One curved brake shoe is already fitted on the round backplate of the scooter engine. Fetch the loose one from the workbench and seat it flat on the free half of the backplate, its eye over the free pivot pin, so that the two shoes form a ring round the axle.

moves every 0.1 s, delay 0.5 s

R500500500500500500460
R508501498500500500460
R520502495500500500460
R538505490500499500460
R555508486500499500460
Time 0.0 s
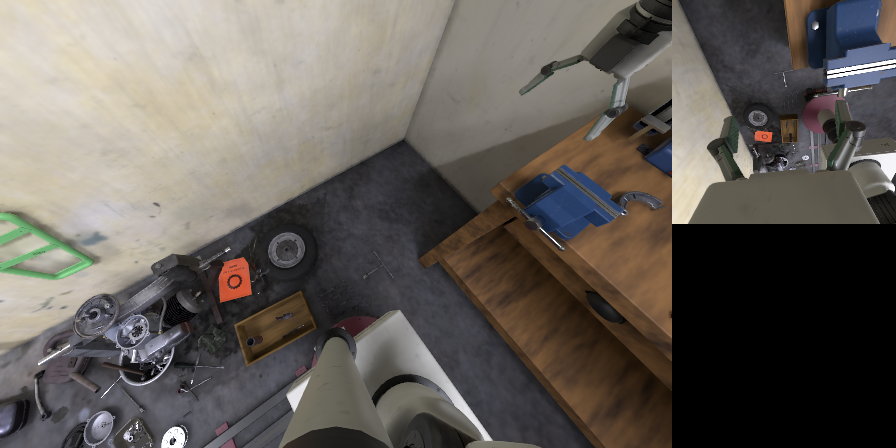C566 R607578343500600500553500415126e550486233

R567511483500499500460
R573513482500499500500
R574515481500498500500
R575517481
R574518481500498499500
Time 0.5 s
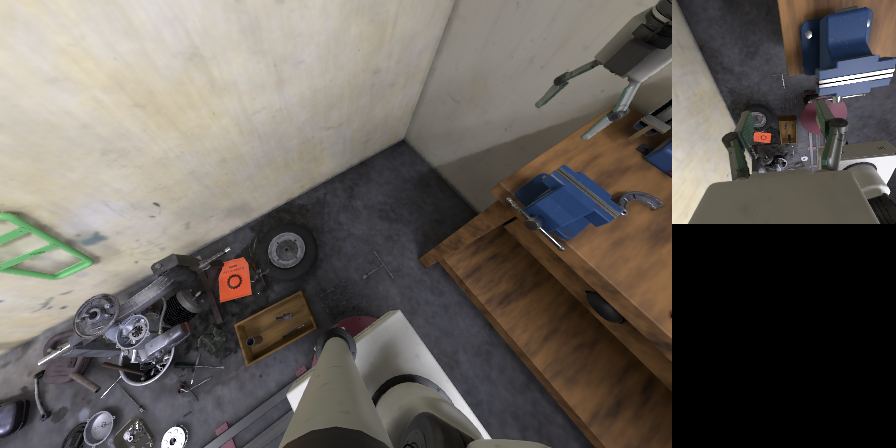C566 R617579340500600500554500416075e554487234

R574519482
R573521482500499499500
R573523482500499499500
R572524481500498499500
R571525481
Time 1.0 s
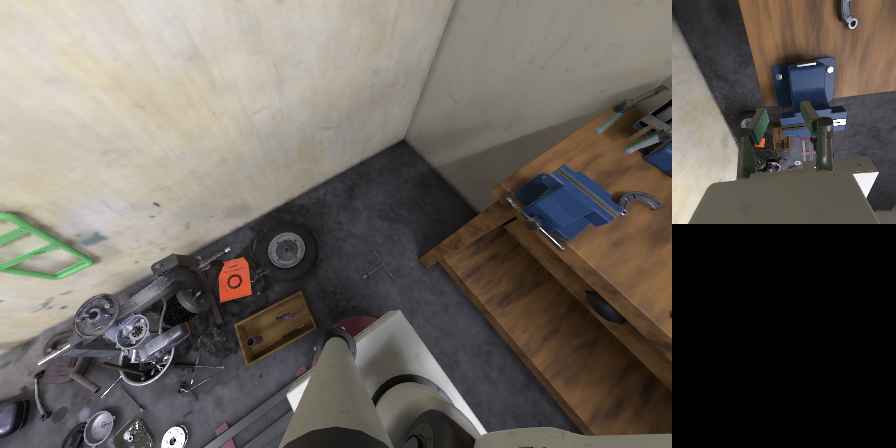C566 R648586332499600500556501417050e567492239

R566524483
R559523485500499500500
R547519488
R536515491500499499500
R523510494500499499500
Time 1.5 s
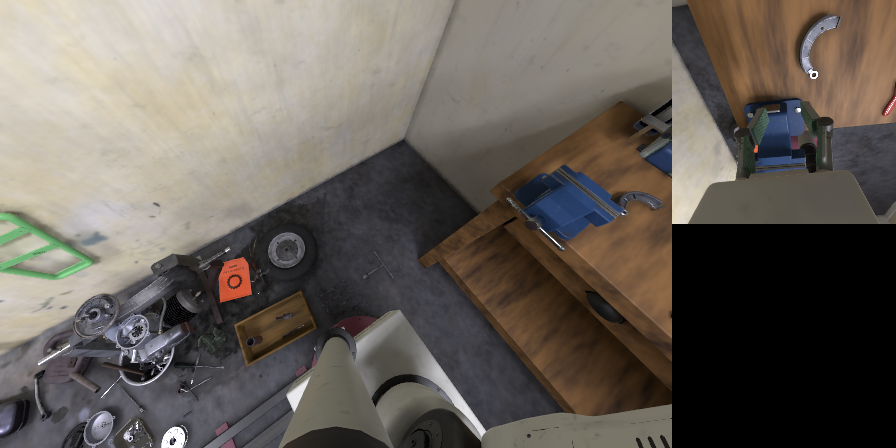C566 R679595324500600500557500418050e585502244

R512505497
hold
hold
R499501500
R497506501
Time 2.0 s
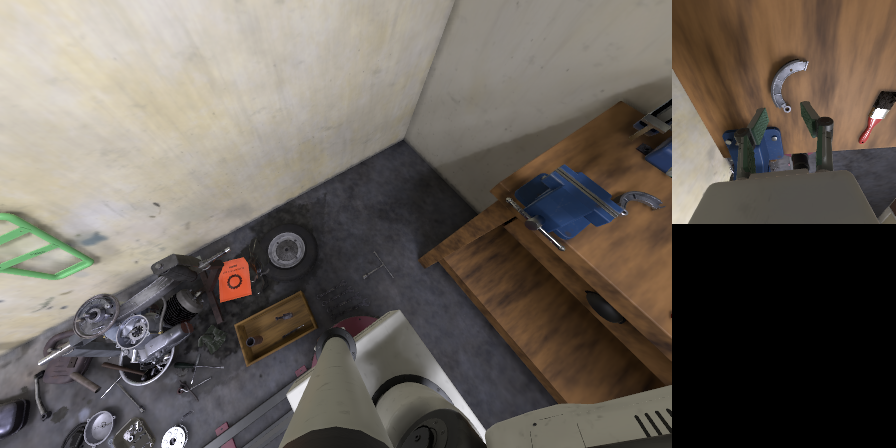C566 R698603319500600500558500419050e597512246

R493513503
R489523506500501500500
R486530507500502500500
R485536507
R486537506500502500500
R490533505500502500500
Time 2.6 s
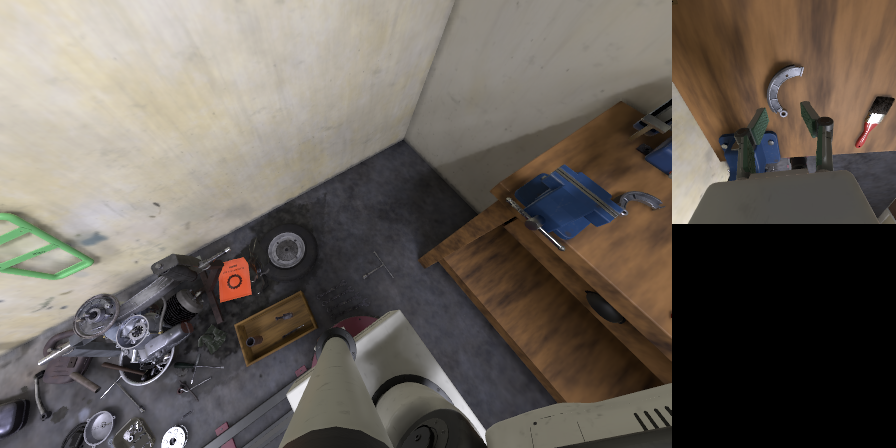C566 R699604319500600500559500419050e598513246

R494526503
R497516501
hold
hold
hold
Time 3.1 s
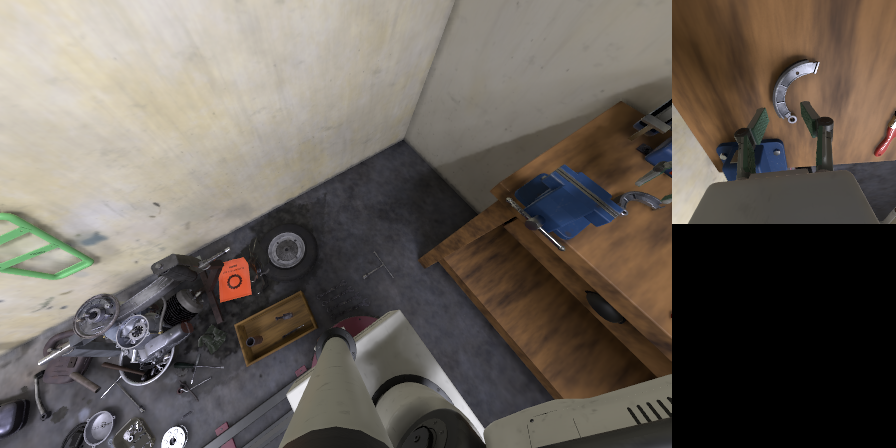C566 R693618321500600500557500418050e598515249

hold
R501504500
R500509500
R500512501
R500512501
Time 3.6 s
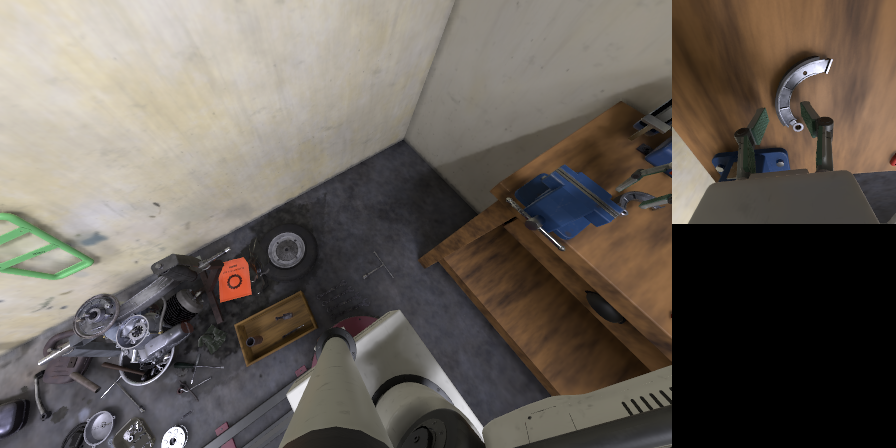C566 R692623322500600500556500417050e598516250

R500511501
R500509500
hold
R500502500
hold
R500500500500499500460
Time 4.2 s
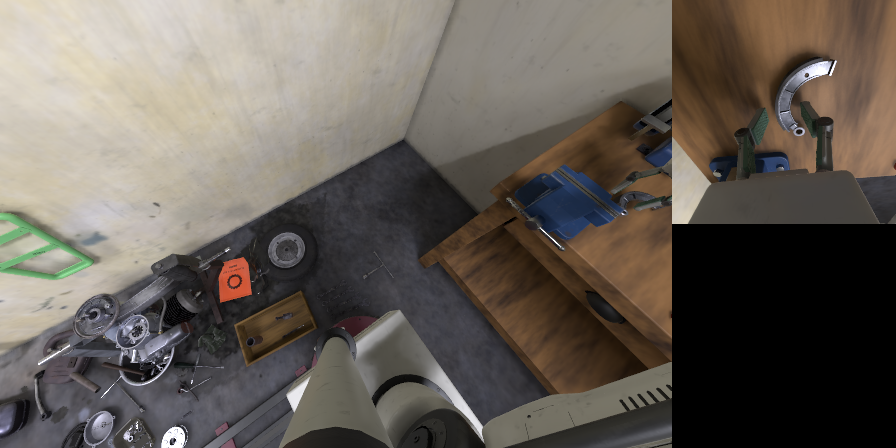C566 R692627322500600500556500417050e600517251

R500500500500499500460
R500500500500500500460
R500500500500500500461
hold
hold
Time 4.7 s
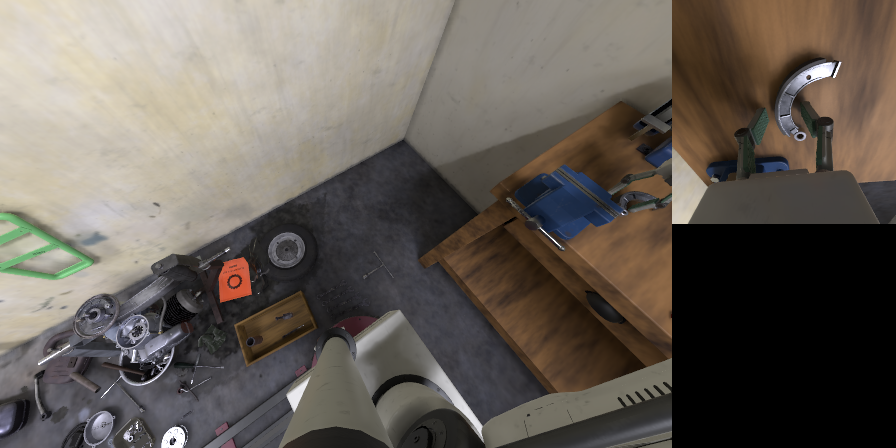C566 R692629322500600500556500417050e600518251

hold
hold
R500494500
R500486500
R500476500
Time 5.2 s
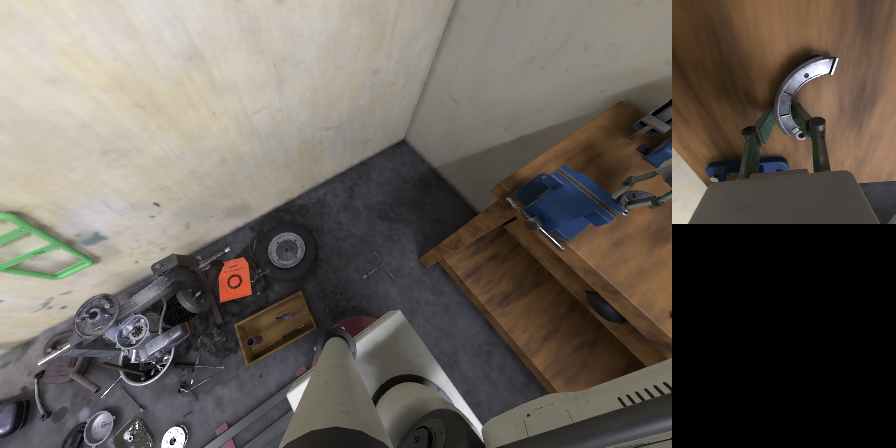C566 R692629322500600500557500418024e600518251

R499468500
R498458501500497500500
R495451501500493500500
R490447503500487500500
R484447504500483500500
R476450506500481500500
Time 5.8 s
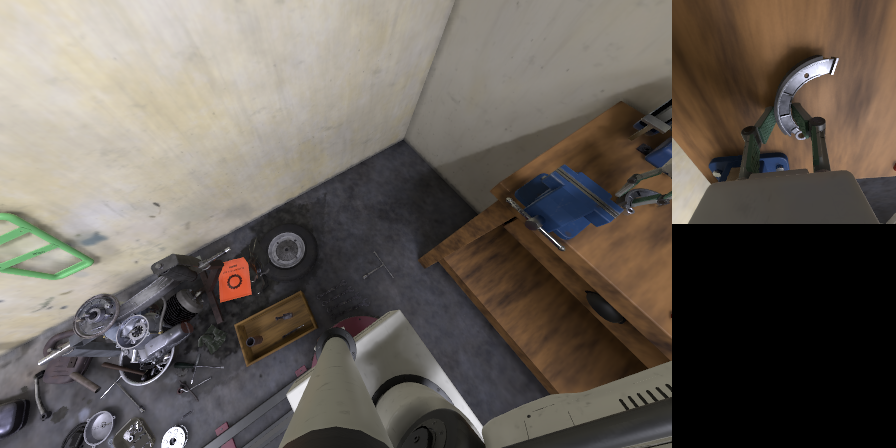C566 R692624322500600500557500418024e598516250

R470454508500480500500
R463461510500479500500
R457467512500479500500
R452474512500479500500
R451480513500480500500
